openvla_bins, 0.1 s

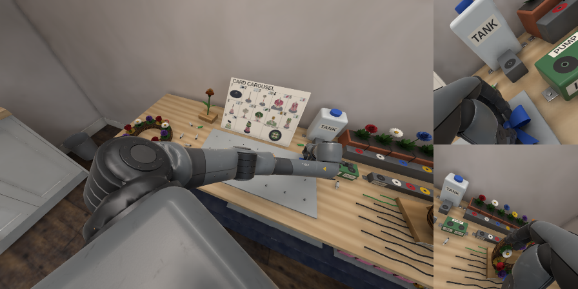R 552 121 197, 0 64 76, 71 -54 46, 96, tips 17 -13 122, 29 106 123, 6 107 125, -18 107 121. L 460 82 728, 0 65 76, -38 70 -60, 13, tips 16 -33 123, 25 -63 124, 6 -61 124, -13 -41 60. Base. Head 45 50. Camera 648, 0 -64 -76

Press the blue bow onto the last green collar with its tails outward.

128 128 128 128 128 128 255 128 128 128 128 128 128 128 128 128 128 128 128 128 125 124 128 128 128 0 128 128 128 128 128 128 128 128 128 128 128 127 128 128 128 128 128
